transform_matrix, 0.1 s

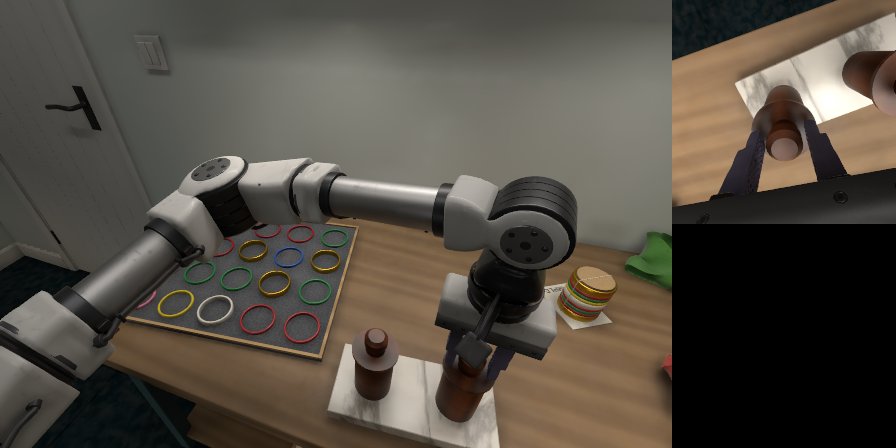R 562 -411 137, 1 0 -100, 7 100 0, 41. Base. Camera 285 -335 538, 75 29 -60, 34 -94 -2
matrix: -0.997 0.074 0.006 0.562 0.074 0.997 0.003 -0.411 -0.006 0.004 -1.000 0.137; gripper: 0.041
base: 0.000 0.000 0.000

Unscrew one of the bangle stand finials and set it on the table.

matrix: -0.956 0.294 0.006 0.562 0.294 0.956 0.001 -0.411 -0.005 0.002 -1.000 0.137; gripper: 0.022
